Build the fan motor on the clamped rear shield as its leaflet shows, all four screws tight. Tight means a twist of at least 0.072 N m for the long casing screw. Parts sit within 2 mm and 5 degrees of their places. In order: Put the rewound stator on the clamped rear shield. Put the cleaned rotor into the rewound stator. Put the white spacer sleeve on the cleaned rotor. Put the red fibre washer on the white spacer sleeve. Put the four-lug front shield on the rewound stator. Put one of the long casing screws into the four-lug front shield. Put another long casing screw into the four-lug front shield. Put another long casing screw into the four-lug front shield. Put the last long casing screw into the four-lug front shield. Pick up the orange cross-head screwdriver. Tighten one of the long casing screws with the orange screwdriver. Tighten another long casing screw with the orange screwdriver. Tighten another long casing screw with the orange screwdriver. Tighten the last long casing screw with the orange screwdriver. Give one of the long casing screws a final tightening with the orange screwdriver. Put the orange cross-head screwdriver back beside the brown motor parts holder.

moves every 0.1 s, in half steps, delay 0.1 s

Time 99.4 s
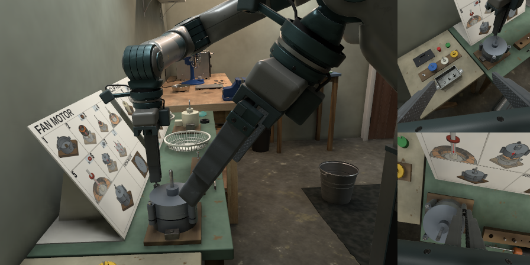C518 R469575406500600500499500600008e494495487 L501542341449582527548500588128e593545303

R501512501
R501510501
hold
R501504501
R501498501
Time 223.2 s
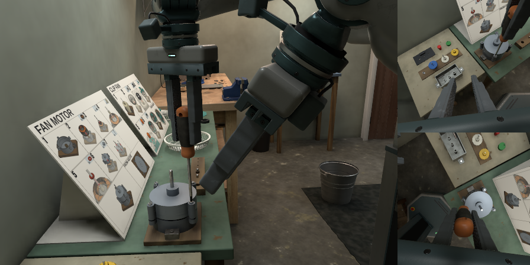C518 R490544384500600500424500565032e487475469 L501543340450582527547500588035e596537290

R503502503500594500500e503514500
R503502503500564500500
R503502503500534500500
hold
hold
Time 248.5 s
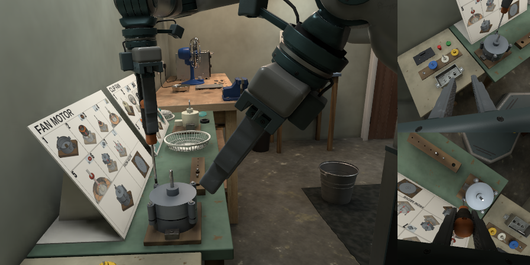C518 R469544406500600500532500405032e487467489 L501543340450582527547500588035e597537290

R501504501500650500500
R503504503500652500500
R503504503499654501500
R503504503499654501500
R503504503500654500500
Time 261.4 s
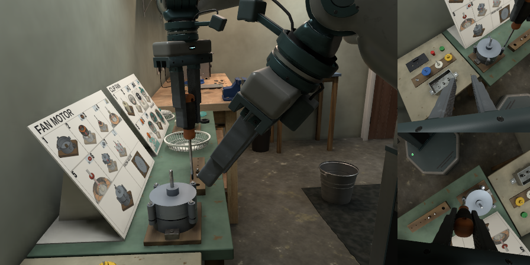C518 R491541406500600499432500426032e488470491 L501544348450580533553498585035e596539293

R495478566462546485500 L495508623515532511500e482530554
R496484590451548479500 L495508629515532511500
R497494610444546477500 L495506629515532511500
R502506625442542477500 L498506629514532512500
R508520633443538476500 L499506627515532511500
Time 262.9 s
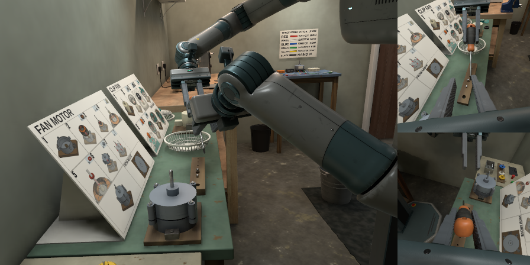C518 R495552465512563423401500485032e547477568 L499550424476553581595497530035e581552326

L499512603511524509500
L498518591508516506500
L496522582504510504500
R504496499499500499500 L494526570503504503500
L493528563501502501500
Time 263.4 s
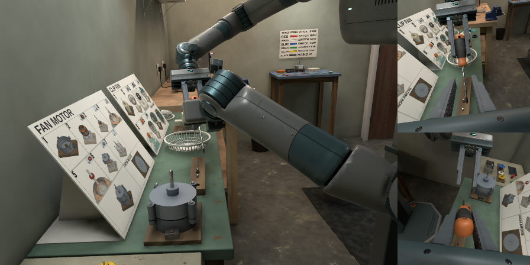C518 R495552466512562423401500485032e548477568 L498554444486547587599500517035e574552339

L493526555
R503498497 L495524548
L495518537
L499512525e499500528
L501506513
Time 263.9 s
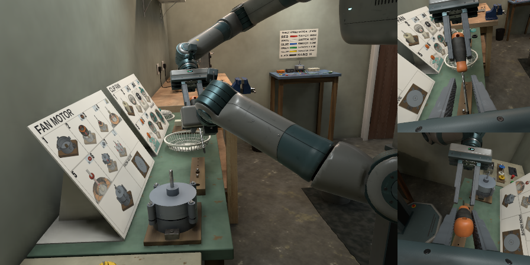C518 R495552466512562422401500485032e548477568 L497559455486546588599500516035e573553347

L501502504
hold
hold
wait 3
R504496496 L503498494
hold
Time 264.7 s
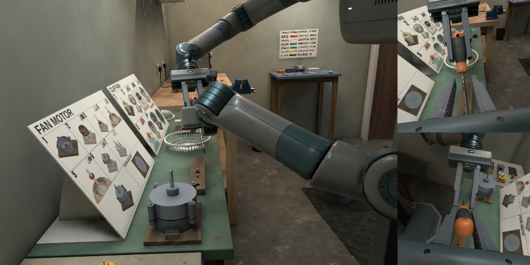C518 R495552466512562422401500485032e547477568 L496560456486546588599500516035e573553350

R503496494 L503498494
hold
R503498497
hold
hold
L503498497500500500465
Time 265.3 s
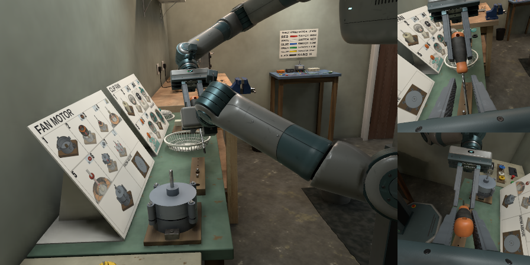C518 R495552465512562422401500485032e547477568 L496560456486546588599500516035e573553349

hold
hold
hold
hold
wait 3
R501498499500500500523
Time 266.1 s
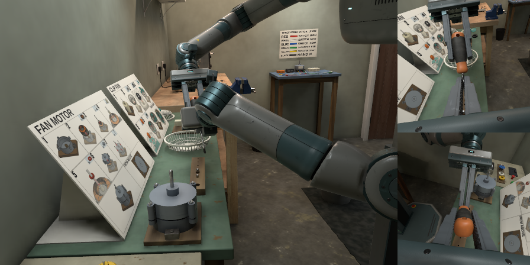C518 R495552465512562422401500485032e547477568 L496560455486546588599500516005e573553349

hold
hold
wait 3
R504494502
R502488509
R499478523
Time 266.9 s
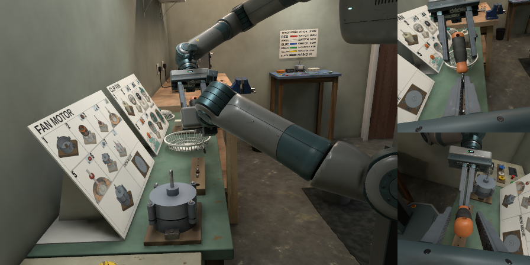C518 R495552465512562422401500485055e547477568 L496560455486546588599500516005e573553349

R495464539
R493452555 L504500499499500501500
R491440568501500501500 L506506497494502500500
R489436572503504500500 L509516498486504499500
R487436569506510500500 L513530496476508497500
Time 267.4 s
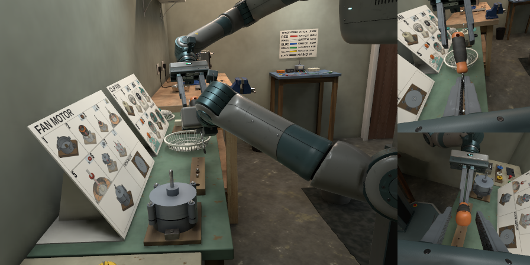C518 R494545474512562422401500485055e551472571 L497560455486547587599500516005e573553349

R487440557510518499500 L519544494468510497500
R491448543514526498500 L522558491459512497500
R491454532520532498500 L523566487452514498500
R492456524520536498500 L525568486448514496500e446474524
R490458522523540498500 L525568486448514496500
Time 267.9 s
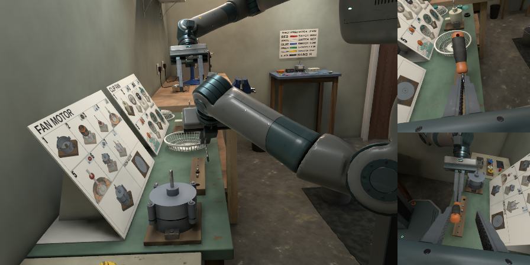C518 R491534485503568426400502498055e560462575 L500570455493566575600501509005e566550349

R492460524523540498500 L523568487452512495500
R493462522523540498500 L519568488459512497500
R495464521520536498500 L516568491470508497500
R495470515516530499500 L510566491480506499500
R497476511511522501500 L509560495489504499500
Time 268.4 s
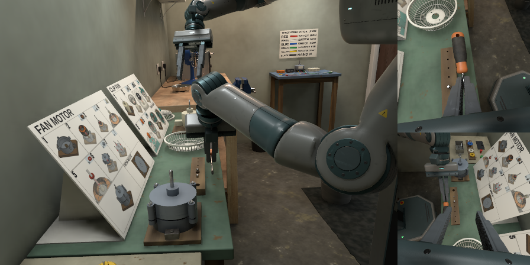C518 R489526490485579440403501525055e568454578 L504584452500586551600500500005e558545355

R498482507508514500500 L504550496
L504540499
L503528500e511506509
L501518499
hold
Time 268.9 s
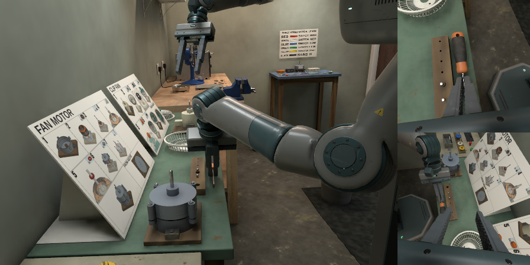C518 R488523492479582446407500535055e569452578 L504595452501589546600500498005e558546356

hold
hold
hold
L503502497500498500521
hold
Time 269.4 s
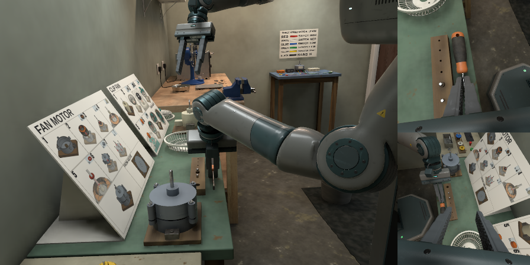C518 R488523492479582446406500535055e569452578 L504596452501588547600500498005e559546357

hold
L501498499
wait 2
L501494499
L501486499
L503472497
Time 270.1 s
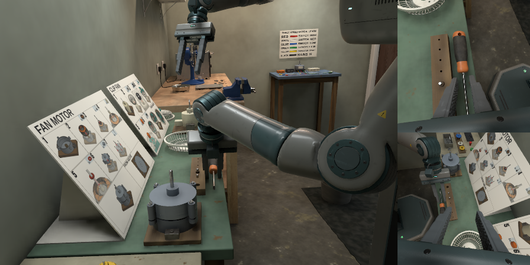C518 R488523492480582446406500535055e569452578 L504596452501588547600500499026e560546356

L504454496500498500500
L509434489500494500500
L518412481501488501500
L528396469503480500500e512508478
L539384457503470500500e524514476
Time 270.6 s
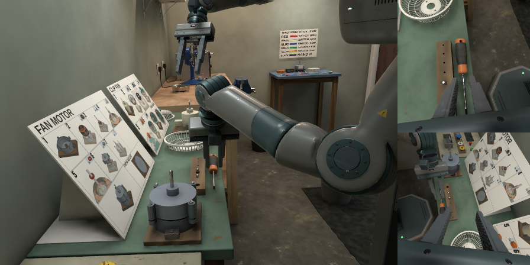C518 R488523492480582446406500535055e569452578 L506585450499588547600500503026e558546354

L544382450504466499500e529516479
L545388451504466502500e511504468
L539406457503470500534e491490457
L531430466503476500500e473480452
L521454478501484499500e469478460
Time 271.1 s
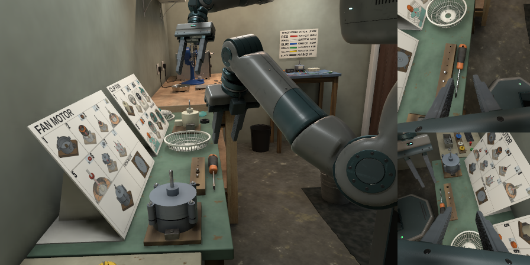C518 R488523492480582446406500535055e569452578 L513563441487587548597501525058e562547348

L512476486e477484475
hold
hold
hold
hold
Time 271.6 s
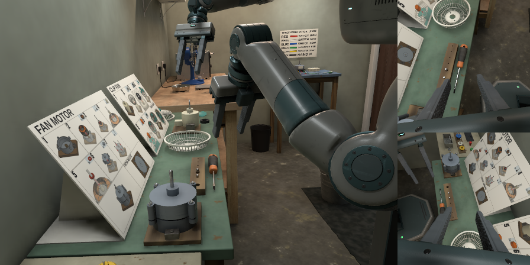C518 R488523492480582446406500535055e569452578 L515559439485587547595500530060e558545343

hold
hold
hold
hold
hold
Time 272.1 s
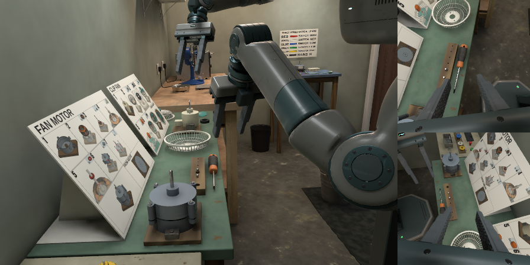C518 R488523492480582446406500535055e569452578 L515559439485587547595500530060e558545342

hold
hold
hold
hold
hold
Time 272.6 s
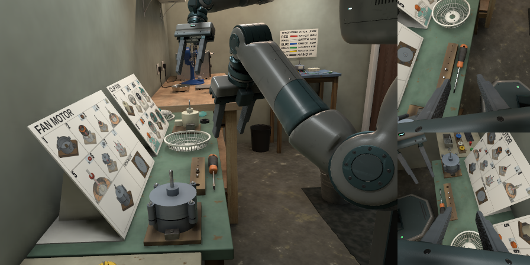C518 R488523492480582446406500535055e569452578 L515559439485587547595500530060e558545342

done
